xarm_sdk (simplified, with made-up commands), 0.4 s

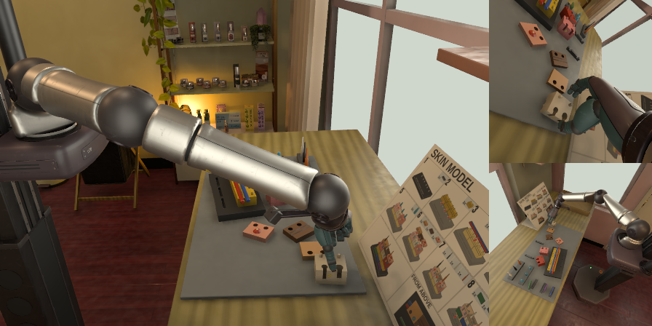R 686 -172 75, 21 -3 -98, 13 99 0, 63, tips 15 8 124, 24 86 125, 7 86 125, -10 40 66, -22 39 59. Base. Camera 516 -834 615, -1 90 -43, 100 -1 -4
arm.set_servo_cartesian([685.6, -171.7, 74.6, -179.9, 11.9, 172.8])
arm.set_gripper_position(558)
arm.move_thumb(14.9, 7.7, 124.4)
arm.move_index(24.0, 85.6, 125.3)
arm.move_middle(6.7, 85.9, 125.4)
arm.move_ring(-9.6, 40.3, 65.8)
arm.move_little(-21.6, 39.4, 59.4)
base.move(0.0, 0.0, 0.0)

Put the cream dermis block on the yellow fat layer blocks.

arm.set_servo_cartesian([685.6, -169.4, 71.6, -179.9, 11.9, 172.8])
arm.move_thumb(15.0, 7.8, 124.4)
arm.move_index(24.0, 85.8, 125.3)
arm.move_middle(6.6, 86.1, 125.5)
arm.move_ring(-9.6, 40.3, 65.9)
arm.move_little(-21.4, 39.5, 59.0)
